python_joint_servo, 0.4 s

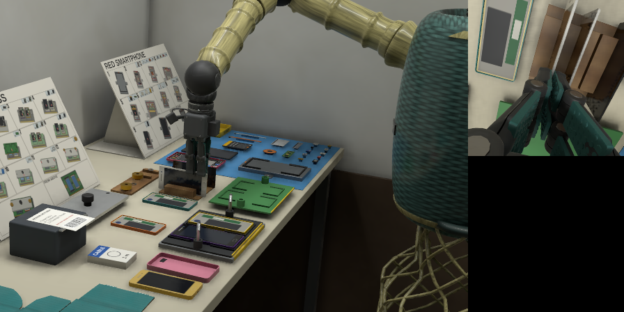R joints 112 23 60 108 104 64 -91, 674 23 876, 1 0 -100, -22 -98 0, 2. Torso joints 595. Base. Camera 373 1862 1494, 11 -95 -30, -99 -13 7
arm.servo_j([1.949, 0.396, 1.042, 1.877, 1.812, 1.122, -1.591])
arm.gripper.move(0.002)
torso.move(0.595)
base.move(0.000, 0.000, 0.000)

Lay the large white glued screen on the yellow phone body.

arm.servo_j([1.985, 0.404, 1.069, 1.882, 1.850, 1.153, -1.600])
arm.gripper.move(0.000)
